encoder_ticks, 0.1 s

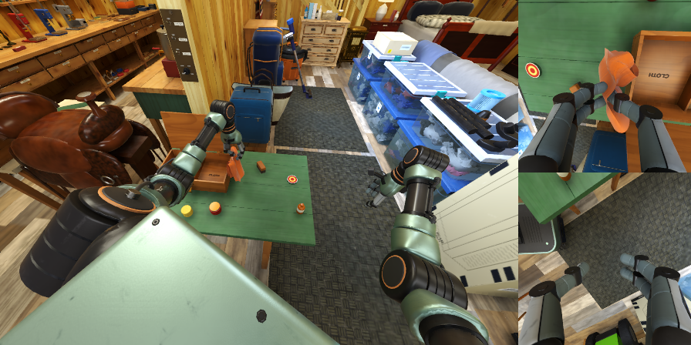R joints 49 -10 55 1 -102 7, 640 -100 189, 3 14 -99, 100 1 4, 44, tips 0 -31 145, 12 30 147, -12 31 147. L joints 29 37 78 41 -106 -67, 530 469 182, 6 -12 -99, -47 87 -14, 0, tips 0 10 144, 12 -4 145, -12 -4 145. Torso joints 749. Base. Camera 106 57 758, 53 36 -77, 57 -82 1
2605,1929,2679,2062,887,2129,44,0,-31,145,12,30,147,-12,31,147,2376,2466,2931,2511,839,1282,0,0,10,144,12,-4,145,-12,-4,145,749,0,0,2048

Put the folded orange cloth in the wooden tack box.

2605,1929,2680,2062,887,2129,44,0,-31,145,12,30,147,-12,31,147,2385,2471,2918,2512,839,1273,0,0,-13,131,12,14,136,-12,13,136,749,0,0,2048
